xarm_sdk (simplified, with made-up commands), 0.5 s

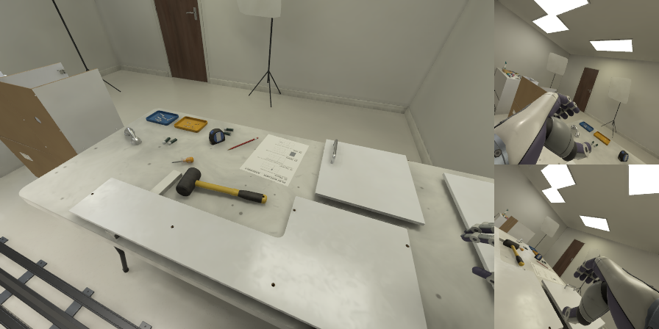R 319 -444 175, 65 39 -65, 56 33 76, 60, tips 15 9 124, 21 83 125, 4 86 125, -12 86 122, -27 86 110. L 354 514 376, 79 -51 -33, -61 -66 -44, 61, tips 15 -9 124, 21 -83 125, 4 -86 125, -12 -86 122, -27 -86 110. Base. Head 1 41. Camera 134 1 565, 75 1 -66, 1 -100 0
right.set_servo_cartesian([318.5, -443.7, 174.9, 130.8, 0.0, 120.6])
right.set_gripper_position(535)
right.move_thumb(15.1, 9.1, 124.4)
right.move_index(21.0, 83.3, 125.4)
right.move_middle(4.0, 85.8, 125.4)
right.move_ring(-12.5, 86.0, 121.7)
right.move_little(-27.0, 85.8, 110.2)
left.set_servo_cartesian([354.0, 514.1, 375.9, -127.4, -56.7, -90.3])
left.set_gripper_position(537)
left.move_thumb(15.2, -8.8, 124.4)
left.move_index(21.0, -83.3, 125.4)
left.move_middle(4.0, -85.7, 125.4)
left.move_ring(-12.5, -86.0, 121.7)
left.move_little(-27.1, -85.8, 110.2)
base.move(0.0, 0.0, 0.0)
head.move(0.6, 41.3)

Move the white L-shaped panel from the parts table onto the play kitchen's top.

right.set_servo_cartesian([323.1, -441.2, 159.4, 130.8, 0.0, 120.6])
right.set_gripper_position(333)
right.move_thumb(15.0, 20.8, 124.5)
right.move_index(21.0, 72.1, 125.4)
right.move_middle(4.1, 72.6, 125.4)
right.move_ring(-12.5, 74.0, 121.8)
right.move_little(-27.0, 74.7, 109.3)
left.set_servo_cartesian([394.1, 508.5, 323.7, -123.2, -35.5, -95.7])
left.set_gripper_position(336)
left.move_thumb(15.2, -20.6, 124.5)
left.move_index(21.0, -72.1, 125.4)
left.move_middle(4.1, -73.4, 125.4)
left.move_ring(-12.5, -73.7, 121.7)
left.move_little(-27.1, -74.7, 109.3)
base.move(-0.1, -0.2, 0.0)
